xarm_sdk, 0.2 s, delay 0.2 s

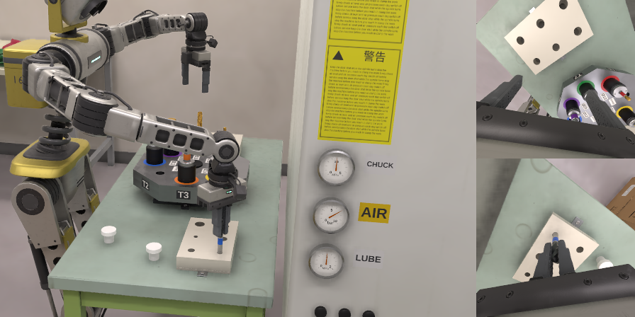R 528 -377 98, 0 0 -100, -68 -73 0, 10. L 346 316 266, 0 0 -100, 68 -73 0, 110. Base. Camera 668 -1637 767, -8 93 -36, 99 10 5
right.set_servo_cartesian([527.8, -376.6, 98.1, 179.9, 0.1, -43.0])
right.set_gripper_position(80)
left.set_servo_cartesian([345.6, 316.1, 266.3, 180.0, -0.1, 42.8])
left.set_gripper_position(849)
base.move(0.0, 0.0, 0.0)

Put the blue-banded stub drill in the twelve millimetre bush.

right.set_servo_cartesian([527.8, -376.6, 113.6, 179.9, 0.1, -43.0])
right.set_gripper_position(0)
